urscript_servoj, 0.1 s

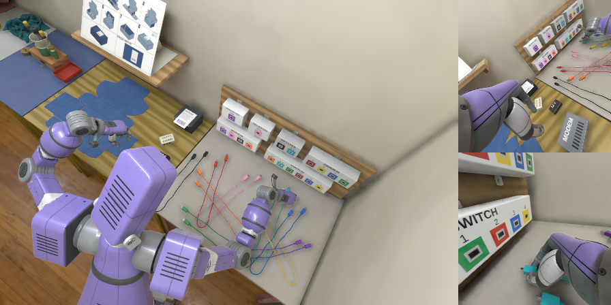R joints 49 35 4 80 -8 -71 106, 577 -556 13, 61 -10 -79, -17 -99 0, 3, tips 16 34 124, 16 60 125, 6 44 68, -10 40 60. L joints 84 59 -22 122 82 -94 15, 458 220 263, 0 -1 -100, -82 57 -1, 15, tips 15 -25 124, 15 -68 125, 6 -43 75, -10 -40 67. Torso joints 387. Base. Camera -33 -281 1251, 51 5 -86, 27 -96 10
servoj([0.8501, 0.6047, 0.0696, 1.4019, -0.1414, -1.2388, 1.8551]) # right
rq_move(247) # right
set_thumb([0.016, 0.034, 0.124]) # right
set_index([0.016, 0.060, 0.125]) # right
set_middle([0.006, 0.044, 0.068]) # right
set_ring([-0.010, 0.040, 0.060]) # right
servoj([1.4653, 1.0221, -0.3787, 2.1349, 1.4373, -1.6458, 0.2576]) # left
rq_move(214) # left
set_thumb([0.015, -0.025, 0.124]) # left
set_index([0.015, -0.068, 0.125]) # left
set_middle([0.006, -0.043, 0.075]) # left
set_ring([-0.010, -0.040, 0.067]) # left
set_torso([0.387])
set_base([0.000, 0.000, 0.0000])

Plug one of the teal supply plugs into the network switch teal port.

servoj([0.8554, 0.6044, 0.0674, 1.3960, -0.1424, -1.2384, 1.8537]) # right
rq_move(255) # right
set_thumb([0.017, 0.050, 0.119]) # right
set_index([0.019, 0.045, 0.120]) # right
set_middle([0.006, 0.044, 0.065]) # right
set_ring([-0.010, 0.041, 0.058]) # right
servoj([1.4663, 1.0212, -0.3796, 2.1345, 1.4368, -1.6465, 0.2579]) # left
rq_move(213) # left
set_thumb([0.015, -0.025, 0.125]) # left
set_index([0.016, -0.068, 0.126]) # left
set_middle([0.006, -0.043, 0.074]) # left
